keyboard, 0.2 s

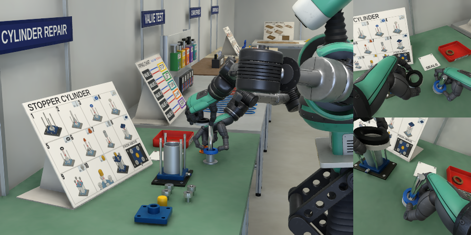R 113 486 1652, -8 92 -39, -98 1 22, 27, tips 16 18 107, 16 76 108, 6 45 63, -10 43 56, -22 42 51. L 76 363 1560, 9 89 46, 98 0 -21, 28, tips 15 -17 124, 15 -76 125, 7 -45 63, -11 -43 56, -22 -42 51. Base. Camera 525, 0 22 98, 100 0 0

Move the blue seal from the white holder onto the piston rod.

R> f2 x15 L> x15
